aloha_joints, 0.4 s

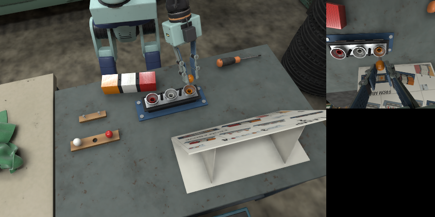R joints -5 19 30 125 -47 19 52, 458 243 152, 38 15 -91, -38 92 -1, 24. Torso joints 374. Camera 908 128 720, -50 2 -86, 10 99 -4
[-0.090, 0.336, 0.528, 2.189, -0.824, 0.334, 0.908, 0.17, 0.374]

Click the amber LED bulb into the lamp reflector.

[-0.149, 0.359, 0.472, 2.194, -0.885, 0.304, 0.980, 0.00, 0.374]
